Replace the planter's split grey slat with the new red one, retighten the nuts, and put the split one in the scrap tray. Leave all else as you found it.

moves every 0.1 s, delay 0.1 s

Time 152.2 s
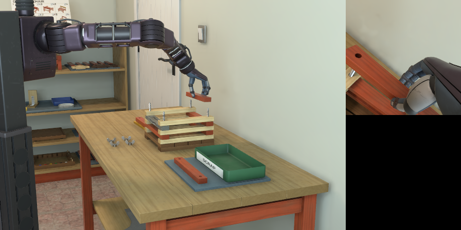C513 R529584723500600500594500533025t513521604i517558605m504558605r489558602l477553592e484518654

R461501545502499500500t499512497i500492498m500496498
R460502546502499500500t498510498i500493499m500497499r500499500l500501500
R461501545502499500500i500494499
R461502544503499500500t499512497
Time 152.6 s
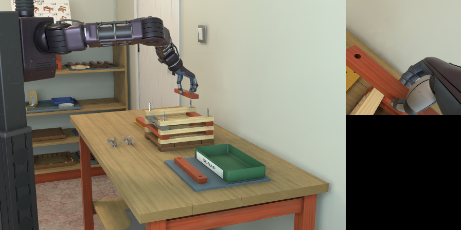C513 R516583739500600503594499534026t512520604i518558605m503558605r489558602l477553592e484517666

R461502545503499500500t500512497e491502539
R462502544503499499500t500511498l500499500e488500542
R462503544t501512497
R464507541502499500500t501514497i500493498m500496499
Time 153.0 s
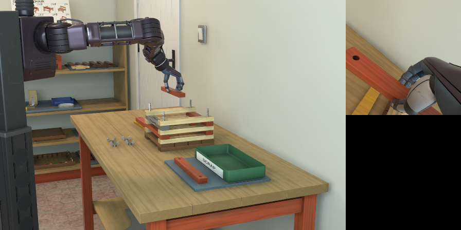C513 R502584756500600506594498535026t512519604i518557605m503558605r489558602l477554592e481517681

R470519534502499500500r500498499
R477533525502499500500
R485546516
R489552511e485532519
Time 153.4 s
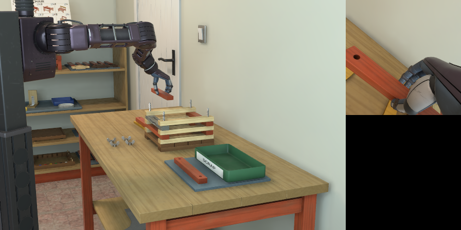C513 R491592770500600508593497536026t512519604i518557605m503558605r489558602l477553592e475523695

R491555508e483534518
R492554507501499500500r500499500l499500500e482535516
R494548505e482534514
R497540503
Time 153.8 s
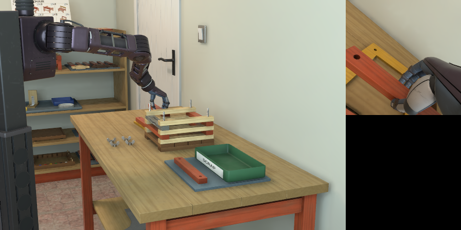C513 R488612774500600509593497536026t512520604i518558605m503558605r489558602l477553592e469536702

R498527501
R498516499t500509498i500495499m501497499
R499506499t500503500i500498500m500499500r500499500
Rt500499500i500501500m500501500r500501500l500501500
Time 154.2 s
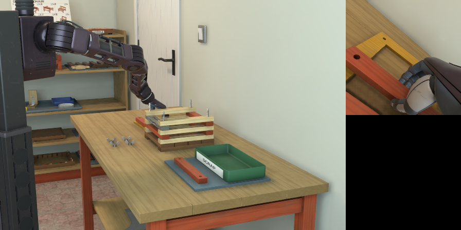C513 R487624775500600509593497537026t512520604i518558605m503558605r489558602l476553592e464545705

Rt500497500i500503500m500503500r500504500l500503500
Rt500495500i500505500m500506500r500506500l500505500
Rt500490500i500511500m500510500r500510500l500519499
Rt500493500i500508500l500515500
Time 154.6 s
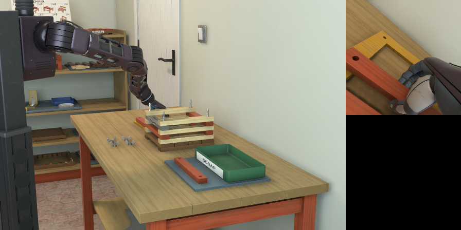C513 R487625775500600509593497537032t512516605i518560605m503561605r489561602l477556592e463545705

Rl500512499
R499499500l501503500
Rt501500500
hold
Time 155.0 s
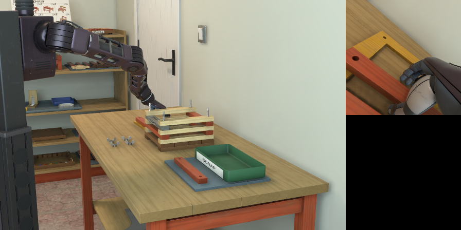C513 R487625775500600509593497537047t512509605i518568606m503569606r489569602l477572592e463545705

Rl500499500
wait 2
R499492500
R499482499500500499500
R501469494500498499500
R503460488500494499500e524467482
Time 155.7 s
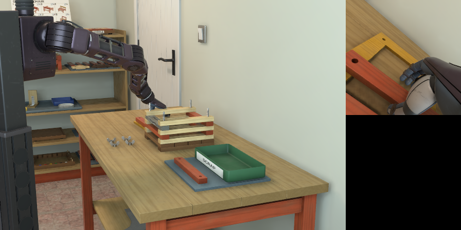C513 R487622775500600509593496537046t513510605i518568606m503569606r489569602l477571592e465543704

R507453479499489500500
R510450471499485500500
R511447466499483500500
R511449465499482499500
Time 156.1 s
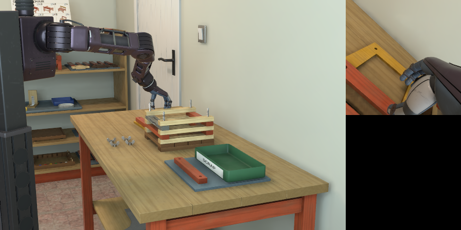C513 R490606768500600509588496548046t513510605i518568606m503569606r489569602l477571592e475530693

R512453463499480499500
R514461460498478499500e514470443
R517475452498474499500e511483436
R518488447498472499500e506494433
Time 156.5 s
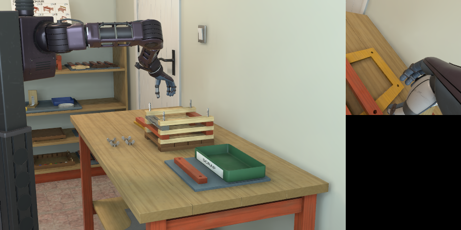C513 R494588754499600508573495569046t513510605i518568606m503569606r489569602l477571592e483518672

R519497444498471499500e502506436
R519499445498471499500e497506442
R520499447498471499500e494506449
R518501449499472498500e493512456
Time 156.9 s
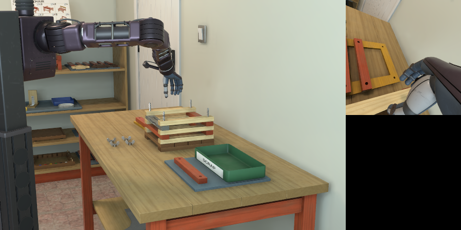C513 R502585733498600504543497590046t513510605i518568606m503569606r489569602l477571592e484517648

R518500448499471498500e492515461
R519500445498470499500
R520500443498468499500
R519501444499468499500
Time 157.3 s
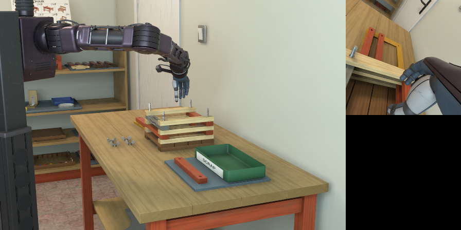C513 R509586712499600502507498600046t513510605i518568606m503569606r489569602l477571592e480522633

R516507452499473499500
R511516466499480499500
R506523481499488499500
R502524492
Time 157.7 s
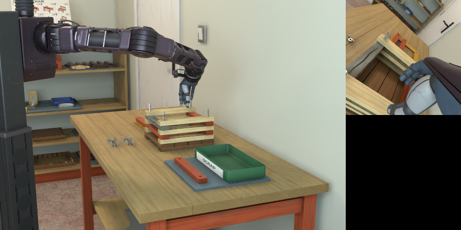C513 R516588693499600501472499596046t513510605i518568606m503569606r489569602l477571592e479524629

R499518499
R498509501
hold
hold
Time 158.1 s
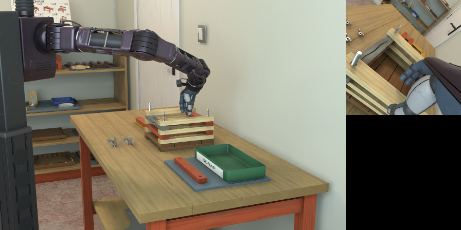C513 R516596691500600500468499595046t513510605i518568606m503569606r489569602l477571592e480526631

R499503500
R499507500
R499511501
R499513501t500506500i500494500m500494500r500494500l500495500
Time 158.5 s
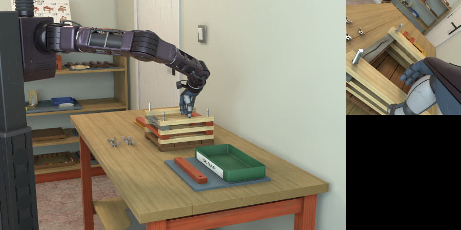C513 R516597691500600500468500595046t513510605i518568606m503569606r489569602l477571592e480527632

R499513501t500512500i500488500m500488500r500488500l500489500
R499511501m500488500l500489500
Rt500511498i499494499m500497499r500494500l500494500
R499502500t502523493i499489497m500495498r500496500l500496500
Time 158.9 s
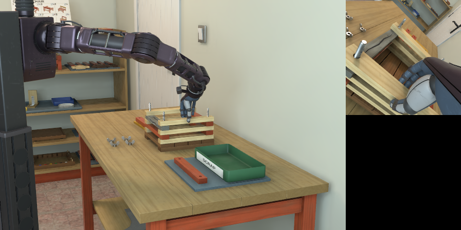C513 R516602692500600500468500595028t513519605i518559606m503559606r489559602l477560592e480528634

Rt503530488i499485495m500494497r501495499
Rt503531487i500482494m501491497r501493498
Rt503531487
Ri499481494m501489497l500497500
Rt503527489i499483494m500491497r500494498
R499500501t502523492i499486496m500492498r500495498
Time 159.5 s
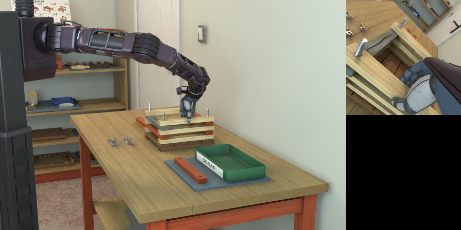C513 R516602692500600500467500595024t513522604i517558605m504559605r490559603l477556592e480529634

Rt501519494i500489497m500494498
R499500501t501516495i500491498m500495499r500497499
Rt501514496i500492498m500496499
Rt501513497i500493499r500498500
hold
Rt501517496i500491498
Rt501519495i499490498m500495499r500496499
R499498501t501518495
R499493501t501517495
R499486501t501516496i500491498m500496499
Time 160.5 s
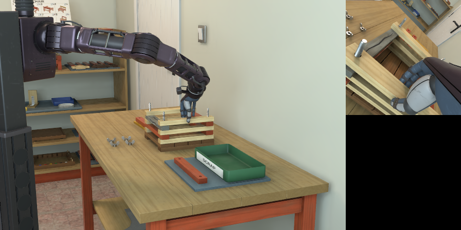C513 R516602692500600500468500595025t513520604i517558606m503558605r489558602l477555592e480529634

R499477500t501514497i500492498r501497499
R499470500t500513497i500493498m500497499
R499467500t500512497
R499470500t500511497i500494498r500498499
